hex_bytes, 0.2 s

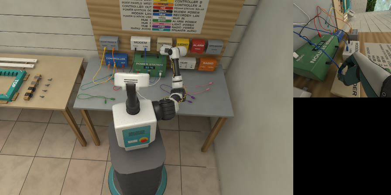R 157 1066 1263, 5 66 75, -99 -5 11, 3, tips 14 34 123, 16 60 125, 7 45 63, -10 43 56, -22 42 51. Base. Camera 2168, 1 80 60, 100 -1 0

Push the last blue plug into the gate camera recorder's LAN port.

7E8806821800800800FFF800800800800800800800800800800800800800800800800800800
